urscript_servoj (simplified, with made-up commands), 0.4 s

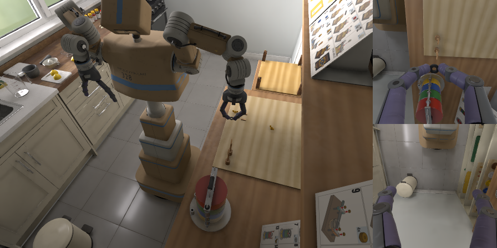R joints 153 -14 -124 71 -64 73 83, 343 -29 393, 0 0 -100, 0 100 0, 126, tips 0 -74 146, 0 74 147. L joints 145 -1 97 114 57 46 62, 229 527 303, 0 0 -100, -9 100 0, 12, tips 0 13 146, 0 -15 146. Torso joints 574. Base. Camera 863 594 957, -62 -27 -74, -33 94 -7
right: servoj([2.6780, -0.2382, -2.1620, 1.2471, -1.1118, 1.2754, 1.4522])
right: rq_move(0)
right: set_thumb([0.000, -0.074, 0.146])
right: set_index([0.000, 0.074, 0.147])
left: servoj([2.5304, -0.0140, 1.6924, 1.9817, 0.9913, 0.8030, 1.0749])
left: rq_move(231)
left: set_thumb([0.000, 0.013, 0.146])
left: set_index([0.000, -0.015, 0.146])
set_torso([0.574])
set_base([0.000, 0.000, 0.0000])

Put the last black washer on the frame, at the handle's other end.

right: servoj([2.6793, -0.2377, -2.1590, 1.2490, -1.1131, 1.2744, 1.4536])
left: servoj([2.5312, -0.0134, 1.6897, 1.9837, 0.9910, 0.8029, 1.0713])
left: rq_move(254)
left: set_thumb([0.000, 0.005, 0.142])
left: set_index([0.000, -0.002, 0.141])
set_base([0.081, -0.007, 0.0000])
